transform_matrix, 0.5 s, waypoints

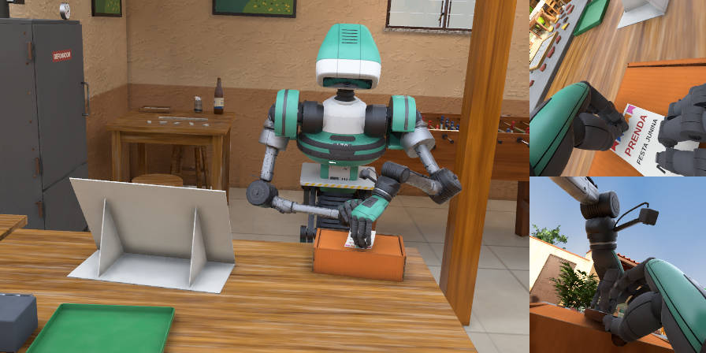R 493 62 891, 94 18 -28, 31 -17 94, 26, tips 15 22 124, 21 63 125, 4 63 125, -13 63 122, -28 66 109. L 583 51 872, 1 0 -100, -66 75 -1, 0, tips 12 -48 121, 21 -46 124, 4 -51 125, -12 -51 122, -27 -53 109. Base. Camera 2127 -80 1461, -96 -9 -26, -10 99 4
right matrix: -0.126 0.306 0.943 0.493 0.969 -0.167 0.184 0.062 0.214 0.937 -0.276 0.891; gripper: 0.026; thumb: 0.015 0.022 0.124; index: 0.021 0.063 0.125; middle: 0.004 0.063 0.125; ring: -0.013 0.063 0.122; little: -0.028 0.066 0.109
left matrix: -0.749 -0.662 0.015 0.583 -0.662 0.749 0.000 0.051 -0.011 -0.010 -1.000 0.872; gripper: 0.000; thumb: 0.012 -0.048 0.121; index: 0.021 -0.046 0.124; middle: 0.004 -0.051 0.125; ring: -0.012 -0.051 0.122; little: -0.027 -0.053 0.109
base: 0.000 0.000 0.000

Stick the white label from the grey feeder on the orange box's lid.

right matrix: -0.092 0.384 0.919 0.458 0.993 -0.029 0.112 0.033 0.069 0.923 -0.379 0.894; gripper: 0.020; thumb: 0.015 0.031 0.125; index: 0.021 0.064 0.125; middle: 0.004 0.065 0.125; ring: -0.013 0.065 0.122; little: -0.028 0.068 0.109
left matrix: -0.750 -0.662 0.013 0.581 -0.662 0.750 0.000 0.050 -0.009 -0.009 -1.000 0.869; thumb: 0.014 -0.043 0.122; index: 0.022 -0.050 0.125; middle: 0.003 -0.051 0.126; ring: -0.013 -0.052 0.122
